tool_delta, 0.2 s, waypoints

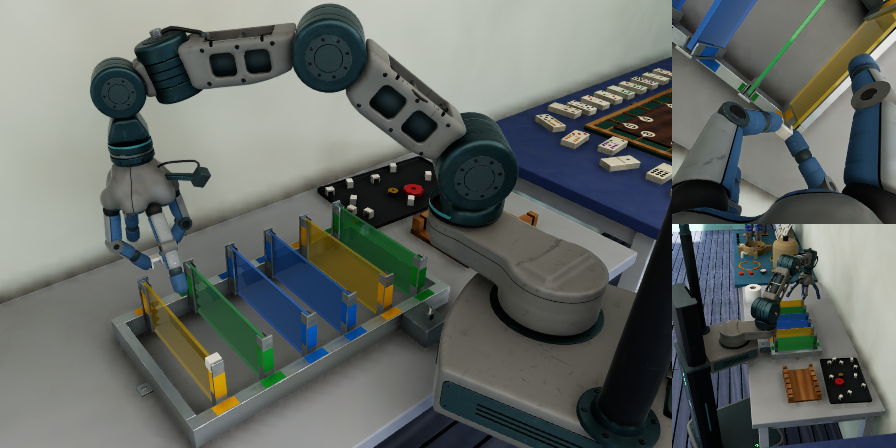R -264 550 760, 7 99 -9, -81 1 -59, 11, tips 0 -16 155, 97 0 156, 0 14 155, -97 0 156. Base. Camera 692, 1 54 84, 100 -2 0

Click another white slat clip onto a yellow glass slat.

R501520514500500495489t500526483i500500500m500461469r500500500 B500500500
